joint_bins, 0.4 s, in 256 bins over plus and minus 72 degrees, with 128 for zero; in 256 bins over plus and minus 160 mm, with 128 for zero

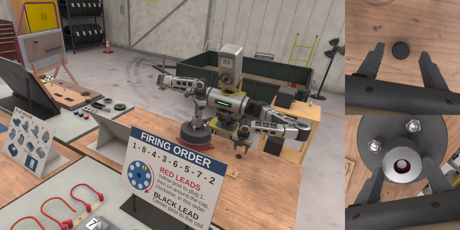R joints 115 33 -81 119 -60 99 137, 300 -86 214, 0 0 -100, -72 -69 0, 62. L joints 94 62 -94 134 -74 93 -110, 264 210 57, -26 0 -97, 2 100 0, 56. Torso joints 321. Base. Camera 1434 421 865, -75 -46 -47, -55 83 6

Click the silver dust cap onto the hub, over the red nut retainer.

124 129 125 132 123 124 129 167 128 128 128 128 128 128 128 130 129 128 128 128
